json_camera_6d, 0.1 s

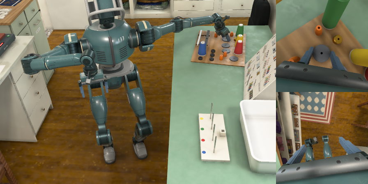R -218 2 1539, 7 77 63, -97 20 -14, 110. L 649 -398 2227, 51 52 68, 41 56 -72, 56. Base. Camera 1168, -7 -77 -63
{"right": {"position": [-0.218, 0.002, 1.539], "rotation": [0.233, 0.603, -0.763, -0.970, 0.201, -0.138], "gripper": 0.110}, "left": {"position": [0.649, -0.398, 2.227], "rotation": [0.755, -0.651, -0.077, 0.406, 0.556, -0.725], "gripper": 0.056}, "base": [0.000, 0.000, 0.000]}

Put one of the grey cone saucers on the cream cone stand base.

{"right": {"position": [-0.218, 0.001, 1.539], "rotation": [0.233, 0.603, -0.763, -0.970, 0.200, -0.138], "gripper": 0.110}, "left": {"position": [0.649, -0.397, 2.227], "rotation": [0.756, -0.650, -0.078, 0.405, 0.558, -0.725], "gripper": 0.016}, "base": [0.000, 0.000, 0.000]}
